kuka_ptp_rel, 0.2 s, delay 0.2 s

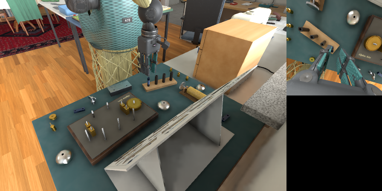R joints 143 10 28 127 -49 -33 48, 555 -60 113, 0 -1 -100, 26 -97 1, 26. Torso joints 574. Base. Camera 1069 -358 470, -67 35 -65, 47 88 -1

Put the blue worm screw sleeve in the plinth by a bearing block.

PTP_REL {A1 -0.42, A2 -0.44, A3 -0.37, A4 -0.02, A5 -0.29, A6 0.70, A7 0.22}
